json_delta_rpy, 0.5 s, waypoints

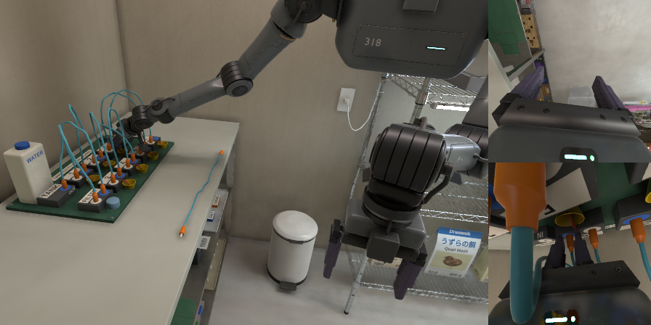R 27 -921 59, -12 -74 -67, 99 -12 -3, 21. L 534 -31 226, 0 0 -100, 0 100 0, 94. Base. Camera 905 -124 590, -84 -25 -48, -32 95 6

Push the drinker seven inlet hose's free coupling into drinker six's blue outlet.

{"right": {"position": {"x": 4.8, "y": 31.7, "z": 28.2}, "rotation": {"roll": 0.0, "pitch": 0.1, "yaw": 0.0}}, "left": {"position": {"x": 0.0, "y": 0.1, "z": -0.4}}, "base": {"forward": 0.2, "left": -0.1, "turn_left": 0.0}}
